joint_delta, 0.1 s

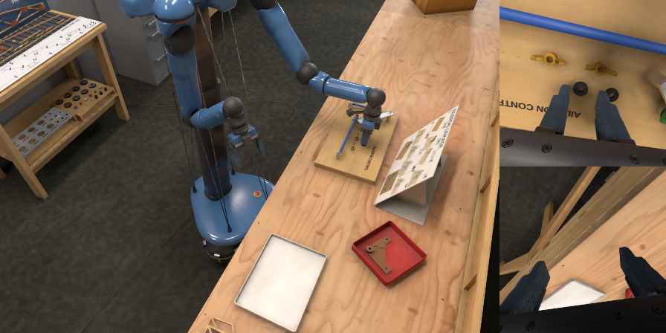R joints 0 -7 140 0 -113 18, 412 -215 168, 35 0 -94, 28 95 10, 94. L joints 6 34 65 0 -100 13, 631 275 66, 0 0 -100, -33 95 0, 35. Torso joints 838. Base. Camera 1171 -944 1286, -49 46 -74, 72 70 -3

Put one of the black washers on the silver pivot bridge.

L498499498502504491500 B500500500
